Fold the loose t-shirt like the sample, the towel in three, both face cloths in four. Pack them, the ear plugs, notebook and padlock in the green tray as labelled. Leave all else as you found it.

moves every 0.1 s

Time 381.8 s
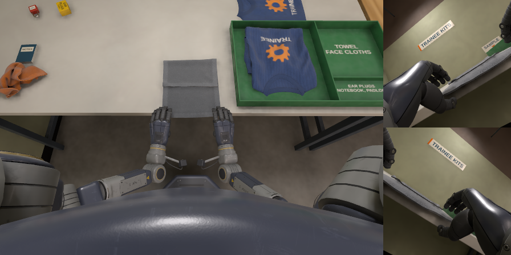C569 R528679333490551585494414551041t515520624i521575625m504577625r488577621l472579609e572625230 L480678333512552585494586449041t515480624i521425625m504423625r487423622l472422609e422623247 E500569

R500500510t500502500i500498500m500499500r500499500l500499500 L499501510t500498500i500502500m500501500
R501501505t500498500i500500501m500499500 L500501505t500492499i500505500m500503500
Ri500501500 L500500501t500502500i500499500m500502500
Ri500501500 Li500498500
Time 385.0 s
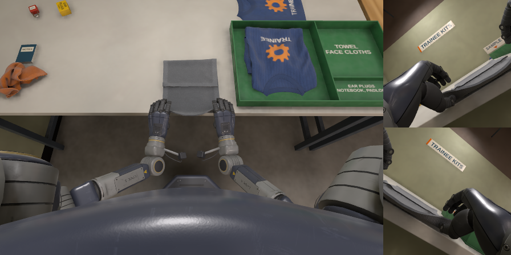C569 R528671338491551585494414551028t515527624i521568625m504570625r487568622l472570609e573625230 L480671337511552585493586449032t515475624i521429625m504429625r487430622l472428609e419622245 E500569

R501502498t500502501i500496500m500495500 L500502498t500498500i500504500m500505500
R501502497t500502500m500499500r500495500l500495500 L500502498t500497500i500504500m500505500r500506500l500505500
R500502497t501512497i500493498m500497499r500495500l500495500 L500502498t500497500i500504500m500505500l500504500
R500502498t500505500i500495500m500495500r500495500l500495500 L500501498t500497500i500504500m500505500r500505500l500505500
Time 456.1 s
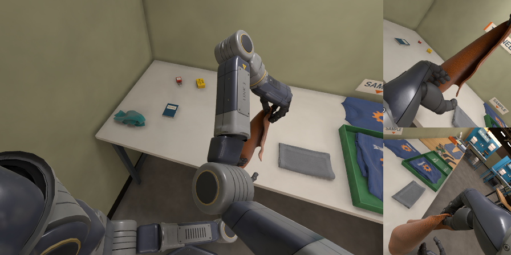C552 R563605346513599497597486478000t510539625i522550626m505554626r488547622l472549609e518590282 L557661327584514552551508415045t515483624i521423626m504423625r487423622l472420609e457633265 E518552

L511501505498499498500m500501500e512498517
L513503507497498496500l500502500
L513503510497498496500t500495500i500503500m500502500r500501500
L514502509497499497500t500498500i500502500m500502500r500502500l500502500
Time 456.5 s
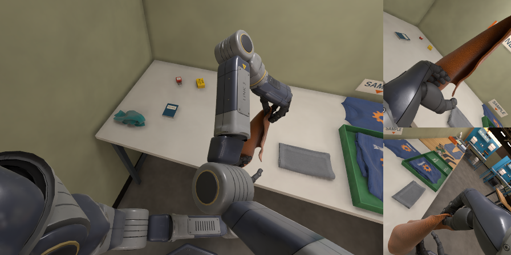C552 R563605346513599497597486478000t510539625i522550626m505554626r488547622l472549609e518590282 L562662331584512553554502416041t515481624i521426626m504424625r487424622l472422609e463632272 E518552

L513501509496499497500t500495499i500504499r500507500l500507500
L512501510496498497500t500501500i500501500r500503500l500503500
L511501511497498497500t500496500i500503500m500501500r500505500l500505500
L511501511498499498500t500500501i501500500m500503500r500499500l500499500
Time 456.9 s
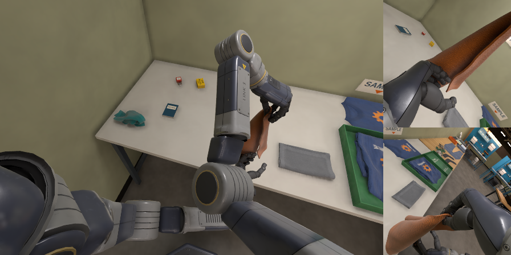C552 R563605346513599497597486478000t510539625i522550626m505554626r488547622l472549609e518590282 L568663336583510555556495417036t515478624i521429626m504426625r487430622l472428609e471630277 E518552

L510501512498499499500t500495499i500503499r500504500l500504500
L509501512498499499500t499500500i501500500r500498500l500498500
L508500509t500501500i500499500
L505500506499500499500i500499500
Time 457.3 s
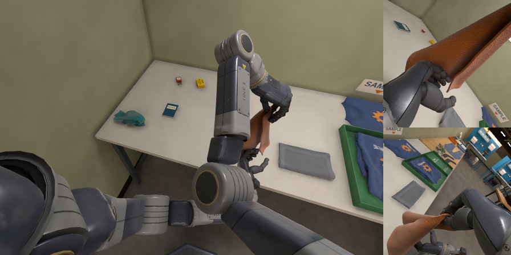C552 R563605346513599497597486478000t510539625i522550626m505554626r488547622l472549609e517590282 L572663341583510556556492418034t515477624i521429625m504428625r487428622l472426609e476628280 E518552

L502499503t500501500
hold
L500499499
hold
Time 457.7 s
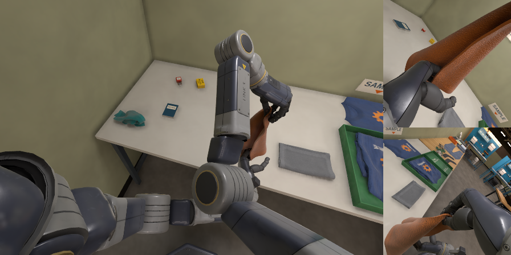C552 R563605346513599497597486478000t510539625i522550626m505554626r488547622l472549609e518590282 L572663342583510555556491418034t515478624i521429625m504428625r487428622l472426609e477627281 E518552

hold
hold
hold
hold
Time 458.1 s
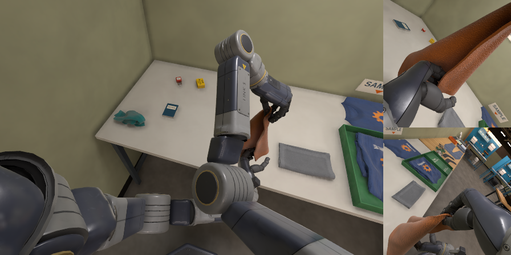C552 R563605346513599497597486478000t510539625i522550626m505554626r488547622l472549609e517590282 L572663342583510555556491418034t515478624i521429625m504428625r487428622l472426609e477627281 E518552

hold
hold
hold
hold
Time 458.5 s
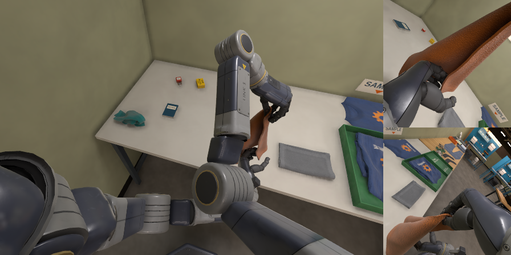C552 R563605346513599497597486478000t510539625i522550626m505554626r488547622l472549609e518590282 L572663342583510555556491418034t515478624i521429625m504428625r487428622l472426609e477627281 E518552

hold
hold
hold
hold
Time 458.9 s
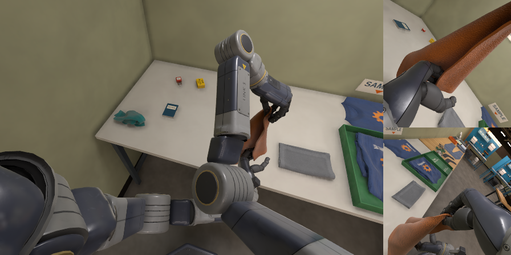C552 R563605346513599497597486478000t510539625i522550626m505554626r488547622l472549609e518590282 L572663342583510555556491418034t515478624i521429625m504428625r487428622l472426609e477627281 E518552

hold
hold
hold
hold
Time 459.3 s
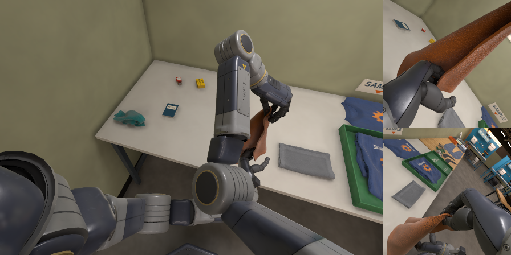C552 R563605346513599497597486478000t510539625i522550626m505554626r488547622l472549609e518590282 L572663342583510555556491418034t515478624i521429625m504428625r487428622l472426609e477627281 E518552

hold
hold
hold
hold
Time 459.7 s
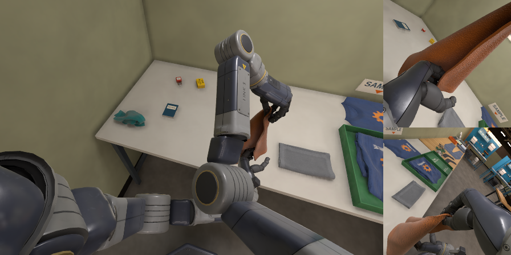C552 R563605346513599497597486478000t510539625i522550626m505554626r488547622l472549609e518590282 L572663342583510555556491418034t515478624i521429625m504428625r487428622l472426609e477627281 E518552

hold
hold
hold
hold
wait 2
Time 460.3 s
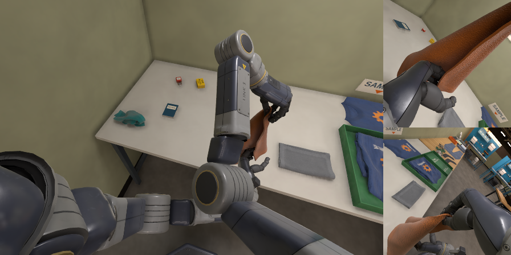C552 R563605346513599497597486478000t510539625i522550626m505554626r488547622l472549609e518590282 L572663342583510555556491418034t515478624i521429625m504428625r487428622l472426609e477627281 E518552

hold
hold
hold
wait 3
L499499499t500499500m500502500r500502500l500501500
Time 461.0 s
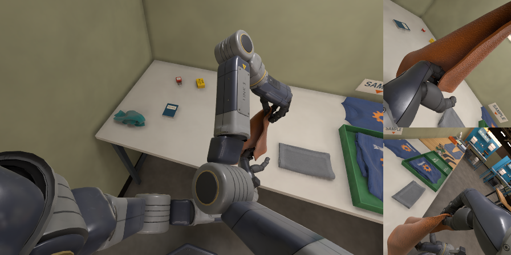C552 R563605346513599497597486478000t510539625i522550626m505554626r488547622l472549609e518590282 L572663342583510555556491418034t515478624i521429625m504428625r487428622l472426609e477627281 E518552

L499499500t500497500m500501500r500506500l500505500
L499500500t501488498i500505499m500503499
L499500500t500496500i500504500m500505500r500506500l500505500
L498499500t500498500r500504500l500505500
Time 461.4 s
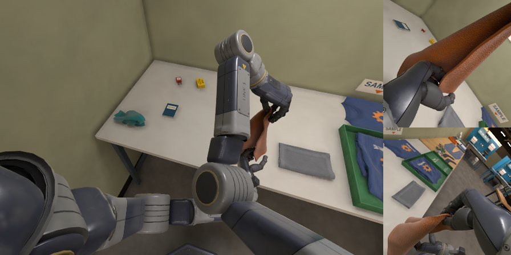C552 R563605346513599497597486478000t510539625i522550626m505554626r488547622l472549609e518590282 L572663342583510555556491418023t515471624i521432625m504433625r487435622l472432609e477627281 E518552

Lt499500501i500505501m500504500r500505500l500506500
L499500499t500498501i500503501m500505500
L499500500t500497500i500507500m500505500r500506500l501506500
L499500500t500496500i500506500m500504500
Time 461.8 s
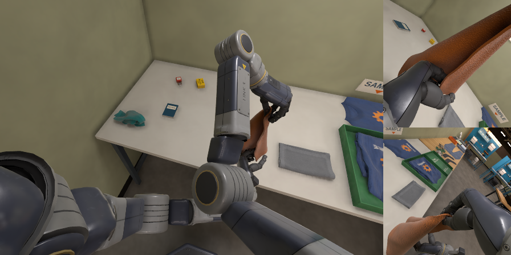C552 R563605346513599497597486478000t510539625i522550626m505554626r488547622l472549609e518590282 L571663343583510555556491418016t515469624i521438626m504439625r487441622l472439609e477628281 E518552

L498500500t500495500i500506500m500505500r500506500l500506500
Li500505500m500505500r500506500l500506500
L499499500t500496500i500506500m500505500r500506500l500506500
Lt500495500i500506500m500505500r500506499l500506500
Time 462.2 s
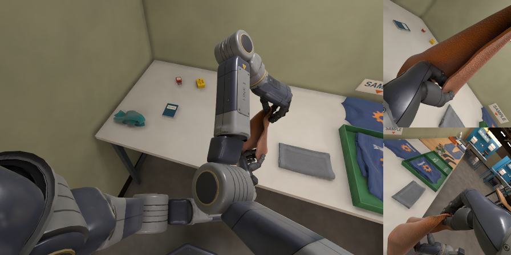C552 R563605346513599497597486478000t510539625i522550626m505554626r488547622l472549609e518590282 L571663343583510555556491418004t515464624i521445626m504444625r487448622l472446610e476628281 E518552

Lt500495500i500506500m500505500r500506499l500506500
Lt500495500i500507499m500505500
Lt500492500i500507498m500506500
Lt500496499m500506499
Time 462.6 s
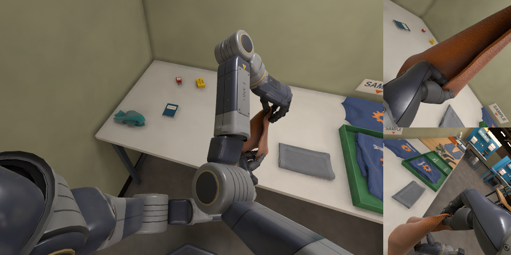C552 R563605346513599497597486478000t510539625i522550626m505554626r488547622l472549609e518590282 L571663343583510555556491418002t515465627i522448626m504448627r487453621l472451610e476628281 E518552

Lt501485495i499509497m500504498
Lt502473490i498515494m501507496
Lt504463484i497519492m501509495
Lm501509495
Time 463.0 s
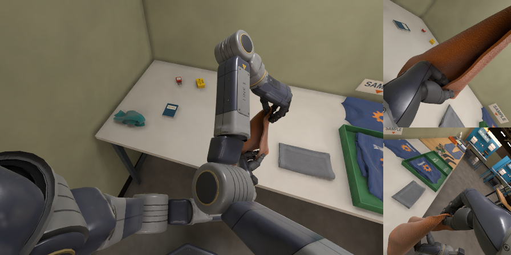C552 R563605346513599497597486478000t510539625i522550626m505554626r488547622l472549609e518590282 L571663343583510555556491418000t515464626i523450626m504449626r487453621l472451610e476628281 E518552

hold
hold
R500499499 Lt504465484
hold
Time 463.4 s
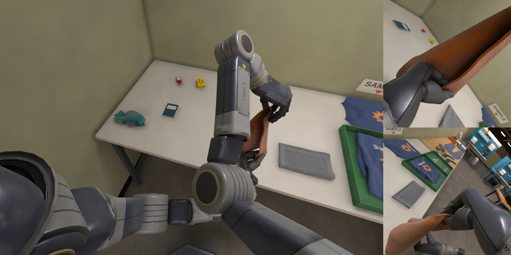C552 R563605346513599497597486478000t510539625i522550626m505554626r488547622l472549609e518590282 L571663343583510555556491418000t514463626i522449626m505449626r487453621l472451610e476628281 E518552

hold
hold
hold
hold
hold
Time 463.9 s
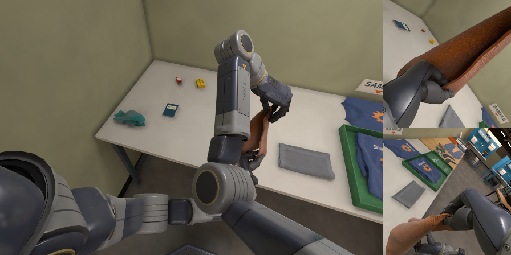C552 R563605346513599497597486478000t510539625i522550626m505554626r488547622l472549609e518590282 L571663343583510555556491418000t514463626i522449626m505449626r487453621l472451610e476628281 E518552

hold
hold
hold
hold
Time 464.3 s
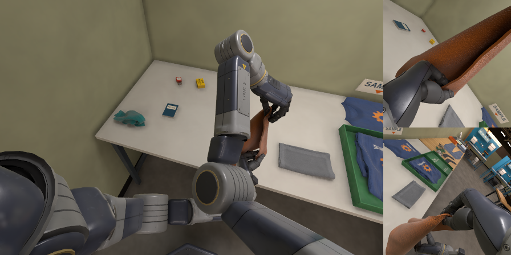C552 R563605346513599497597486478000t510539625i522550626m505554626r488547622l472549609e518590282 L571663343583510555556491418000t514463626i522449626m505449626r487453621l472451610e476628281 E518552

hold
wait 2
R500499497e496496499 L497499496501500503500
R500499496501500501500e494495499 L493498492502500505500
R500500495e494497498 L490497488503501507500
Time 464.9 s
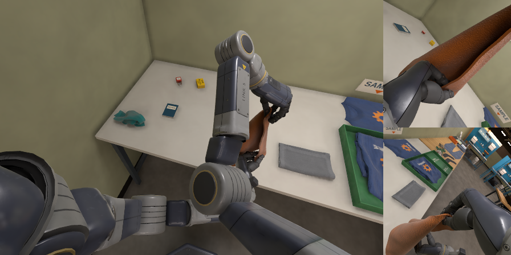C552 R563605345513599497597487478000t510539625i522550626m505554626r488547622l472549609e516589281 L569663341582513556557495418000t514463626i522449626m505449626r487453621l472451610e474629279 E518552

R501501494e495498498 L488497486504501509500
R501501494500500501500e495498497 L487497487504501510500
R502502494e496498498 L487497487504501510500
R502502494e496499497 L487497488504501510500
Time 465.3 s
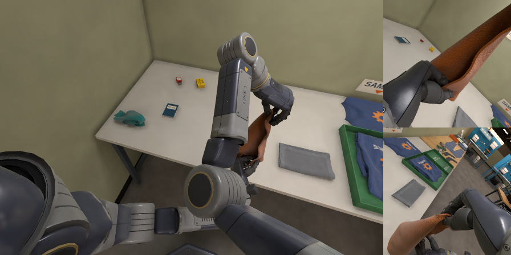C552 R563606344511599498597488478000t510539625i522550626m505554626r488547622l472549609e514589280 L564663336581522555555507417000t514463626i522449626m505449626r487453621l472451610e467631275 E518552

R502503494e495499496 L487497489505501509500
R502503494500500501500 L488497490505501509500
R502503494 L488498491504501510500
R502504493 L488498493504501510500
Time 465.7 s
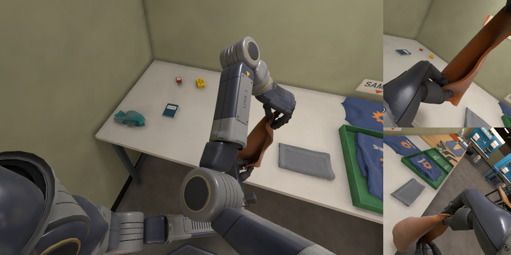C552 R564607342510599498597489478000t510539625i522550626m505554626r488547622l472549609e512589278 L558662332578530555551521417000t514463626i522449626m505449626r487453621l472451610e460633269 E518552

R502504493501500501500 L489497494504501510500
R503504494 L489497495504502510500
R503505494500500501500 L489497496503502510500
R503506493500500501500 L488497497503502510500
